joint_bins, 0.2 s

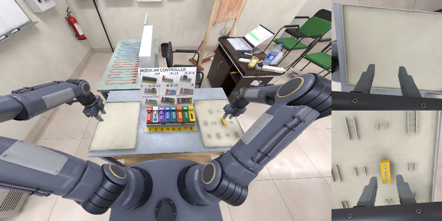R joints 25 32 -8 93 -18 46 -20, 435 -445 79, 0 0 -100, 0 -100 0, 34. L joints 47 19 37 103 -35 62 -84, 412 357 181, 0 0 -100, 100 0 0, 42. Torso joints 526. Base. Head -2 54. Camera 46 -4 729, 58 -2 -81, -4 -100 0

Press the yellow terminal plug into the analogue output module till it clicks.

130 132 128 128 128 125 128 78 128 128 128 128 128 128 128 98 128 128 128 128 128 128
